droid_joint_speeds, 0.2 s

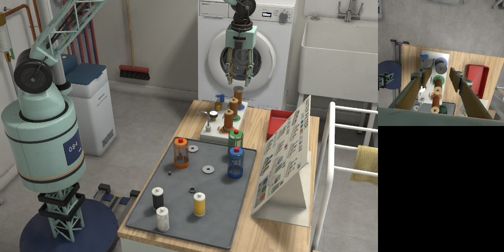R joints -30 41 90 0 49 -59, 762 426 184, 0 0 -100, 100 -1 0, 62. Torso joints 148. Base. Camera 1035 -1215 1035, -25 79 -55, 96 29 -2

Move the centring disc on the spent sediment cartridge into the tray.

[0.00, 0.03, 0.02, 0.00, -0.05, 0.00, 0.65, 0.000, 0.000, 0.000, 0.00]
